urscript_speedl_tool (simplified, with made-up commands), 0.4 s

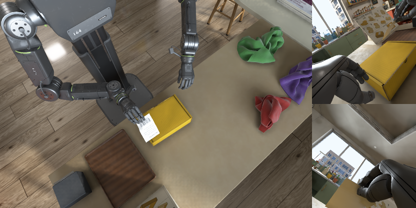R -104 762 246, 58 46 -67, 25 -88 -40, 0, tips 13 36 104, 18 44 106, 4 46 105, -11 41 101, -23 41 92. L 73 813 441, -27 93 -25, -19 20 96, 24, tips 13 -21 105, 18 -57 106, 4 -58 105, -10 -58 103, -23 -60 92. Base. Camera 944, -5 92 38, 100 6 0

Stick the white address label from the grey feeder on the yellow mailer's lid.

right: speedl(in_tool([0.126, 0.003, 0.023, -0.01, -0.02, 0.00]), a=5)
right: rq_move(255)
right: set_thumb([0.000, 0.000, 0.000])
right: set_index([0.000, 0.000, 0.000])
right: set_middle([0.000, 0.000, 0.000])
right: set_ring([0.000, 0.000, 0.000])
right: set_little([0.000, 0.000, 0.000])
left: speedl(in_tool([-0.002, 0.001, 0.000, 0.00, 0.00, 0.00]), a=5)
left: rq_move(180)
left: set_thumb([0.000, 0.000, 0.000])
left: set_index([0.000, 0.000, 0.000])
left: set_middle([0.000, 0.000, 0.000])
left: set_ring([0.000, 0.000, 0.000])
left: set_little([0.000, 0.000, 0.000])
set_base([0.000, 0.000, 0.000])
